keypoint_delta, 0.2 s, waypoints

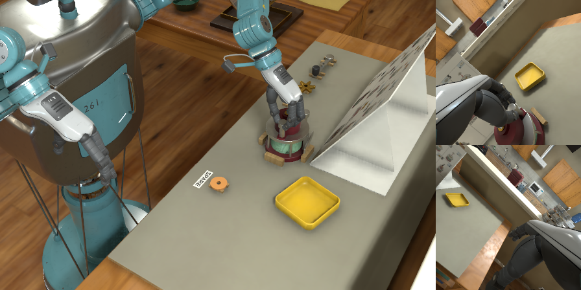R -247 629 641, 0 100 0, 83 0 -55, 96, tips 15 -12 123, 21 106 124, 4 106 125. L 125 812 947, 0 100 0, -75 0 66, 13, tips 15 -33 124, 24 -62 125, 6 -61 126. Base. Camera 944, -2 68 73, 100 3 0

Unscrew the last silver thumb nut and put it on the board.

R500500499t500500500 L500500500505500475496500523t502480493i499509497m500510496 B500500500
